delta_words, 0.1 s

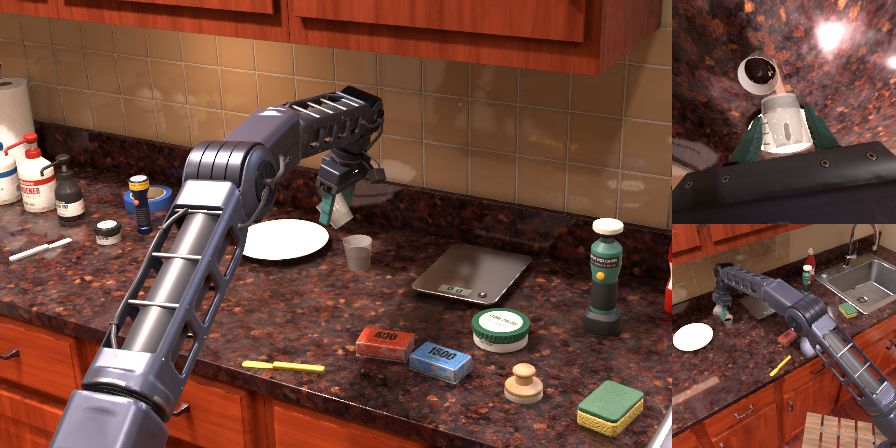R -43 825 1937, -23 96 16, -57 0 -82, 53. Camera 947, -2 40 92, 100 5 0

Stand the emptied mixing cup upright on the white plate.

R left 35 down 4 away 16 tipaway 6 cw 3 tipleft 9 close 2
